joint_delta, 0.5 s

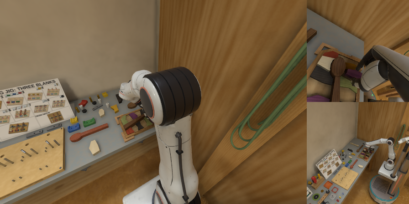R joints 1 11 116 -62 80 100, 504 -145 49, -1 0 -100, -24 -97 0, 16, tips 22 41 176, 21 91 178, 10 64 89, -14 61 80, -31 59 72. Torso joints 469. Base. Camera 15 116 672, 66 -36 -66, -48 -88 0

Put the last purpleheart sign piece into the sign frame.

R499507497500494509485t501512497i502489497m500500500r500500500l501500500 B500500500
